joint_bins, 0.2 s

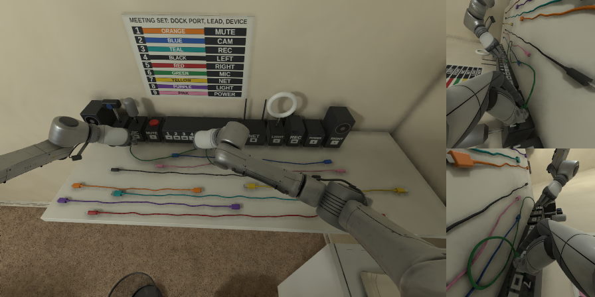R joints 44 19 -56 91 26 -48 -28, 702 69 44, 64 -3 -76, 5 100 0, 3, tips 16 37 134, 17 64 136, 7 49 67, -11 46 60. L joints 42 64 -63 67 -36 37 41, 716 382 45, 64 -2 -77, 4 100 0, 3, tips 16 -37 135, 17 -64 136, 7 -49 67, -11 -47 60. Torso joints 884. Base. Head 0 47. Camera 136 3 632, 68 0 -73, 0 -100 0

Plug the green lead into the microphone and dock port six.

128 129 128 128 128 128 128 0 128 128 128 128 128 128 128 128 128 128 128 128 128 128 128 128 128 128 128 0 128 128 128 128 128 128 128 128 128 128 128 128 128 128 128 128 128 128
